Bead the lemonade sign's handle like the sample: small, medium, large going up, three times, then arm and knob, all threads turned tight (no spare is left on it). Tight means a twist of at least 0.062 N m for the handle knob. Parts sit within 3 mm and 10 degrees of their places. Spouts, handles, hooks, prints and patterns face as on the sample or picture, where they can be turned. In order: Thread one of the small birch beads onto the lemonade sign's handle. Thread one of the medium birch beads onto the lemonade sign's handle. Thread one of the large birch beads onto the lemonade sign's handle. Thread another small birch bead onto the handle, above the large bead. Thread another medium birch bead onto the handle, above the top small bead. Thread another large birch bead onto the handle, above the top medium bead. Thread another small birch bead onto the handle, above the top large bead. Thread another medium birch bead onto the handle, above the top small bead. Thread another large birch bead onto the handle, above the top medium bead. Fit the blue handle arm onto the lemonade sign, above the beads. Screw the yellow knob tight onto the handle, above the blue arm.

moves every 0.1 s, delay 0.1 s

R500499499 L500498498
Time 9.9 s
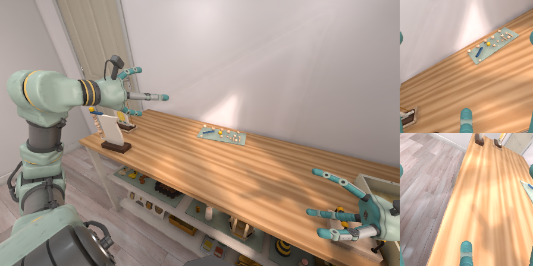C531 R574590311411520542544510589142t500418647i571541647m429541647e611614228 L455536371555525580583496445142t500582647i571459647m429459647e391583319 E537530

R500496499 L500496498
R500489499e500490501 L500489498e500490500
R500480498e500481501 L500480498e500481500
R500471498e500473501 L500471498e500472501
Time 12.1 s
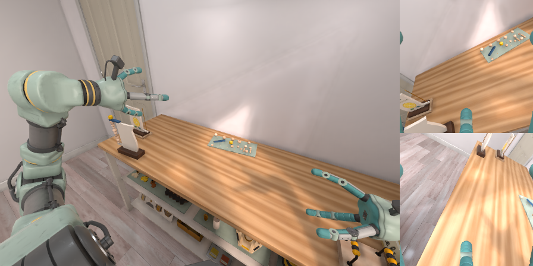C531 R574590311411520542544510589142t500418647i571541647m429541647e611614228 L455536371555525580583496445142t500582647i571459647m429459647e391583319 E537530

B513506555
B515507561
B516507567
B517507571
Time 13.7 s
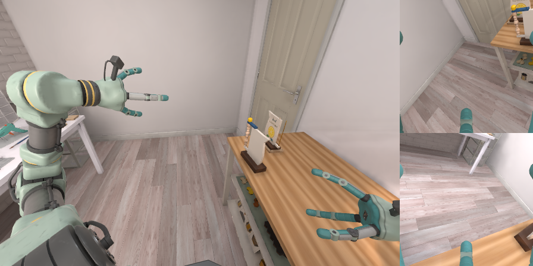C531 R574590311411520541544510589142t500418647i571541647m429541647e611614227 L455536371555525580583496445142t500582647i571459647m429459647e391583319 E537530

B517508571
B515507566
B514507560
B513506554
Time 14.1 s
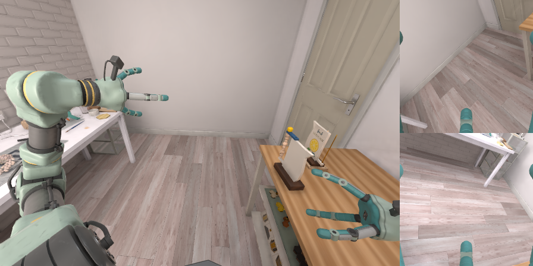C531 R574590310411520541544510589142t500418647i571541647m429541647e611614227 L455536371555525580583496445142t500582647i571459647m429459647e391583319 E537530

B512505548
B510504541
B508503534
B506502526
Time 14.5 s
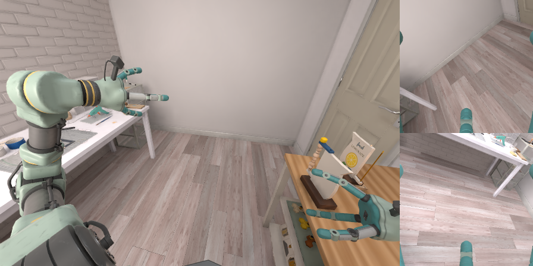C531 R574590310411520541544510589142t500418647i571541647m429541647e611614225 L455536371555525580583496445142t500582647i571459647m429459647e392583320 E537530

B505502518
B503501510
hold
hold
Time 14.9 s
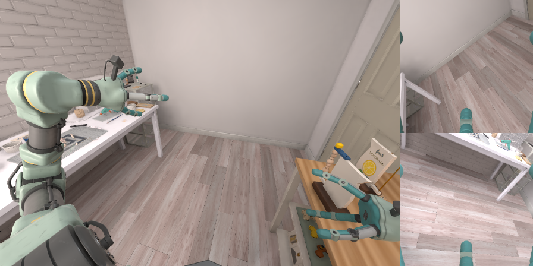C531 R574590310411520542544510589142t500418647i571541647m429541647e611614227 L455536371555525580583496445142t500582647i571459647m429459647e391583319 E537530

hold
hold
hold
hold
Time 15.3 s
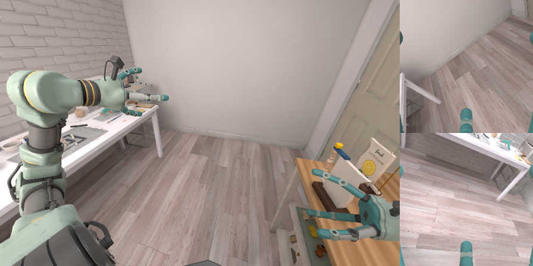C531 R574590311411520542544510589142t500418647i571541647m429541647e611614228 L455536371555525580583496445142t500582647i571459647m429459647e391583319 E537530

E490500
E469501
E439502
E408503
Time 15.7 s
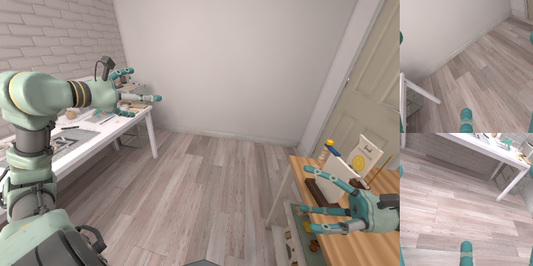C531 R565590318407520532535510593142t500418647i571541647m429541647e611614239 L440536365546525585588496453142t500582647i571459647m429459647e382583308 E531531

E379503
E357504
E341504
E334505
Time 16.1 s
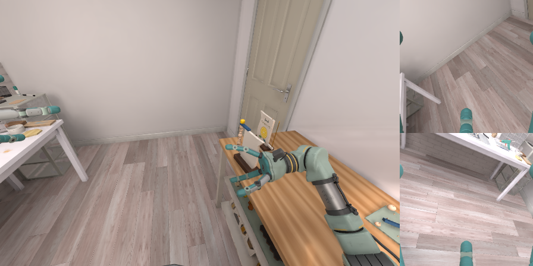C532 R507589339404520479480510597142t500418647i571541647m429541647e587614296 L376536314494525597600496507142t500582647i571459647m429459647e357582234 E499531

E335504
E345504
E362504
E387503
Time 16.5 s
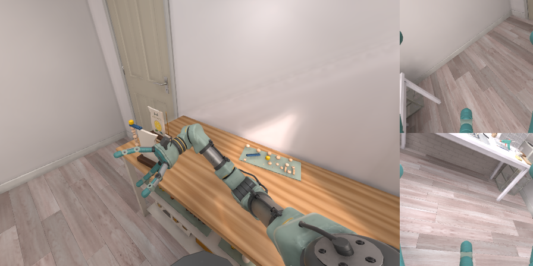C533 R442589324433520428428510569142t500418647i571541647m429541647e532613334 L348535229440525576578496562142t500582647i571459647m429459647e378582152 E465532

E418502
E451501
hold
hold
